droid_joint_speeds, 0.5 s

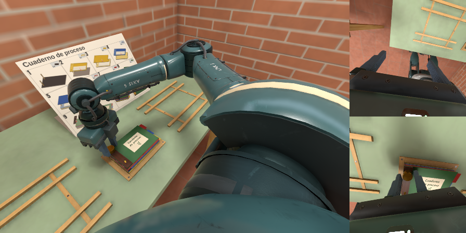R joints 87 46 -94 112 -94 85 -136, 420 -176 57, 0 1 -100, 37 -93 -1, 32. L joints -9 121 41 119 -48 98 -134, 304 284 322, 0 0 -100, 0 -100 0, 110. Torso joints 352. Base. Head -54 43. Camera 78 -67 466, 43 -59 -68, -81 -59 0

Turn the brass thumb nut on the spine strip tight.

[0.00, -0.01, 0.00, -0.01, 0.00, 0.01, -1.01, 0.84, 0.00, 0.00, 0.00, 0.00, 0.00, 0.00, 0.00, 0.00, 0.000, 0.000, 0.000, 0.000, 0.00, 0.00]
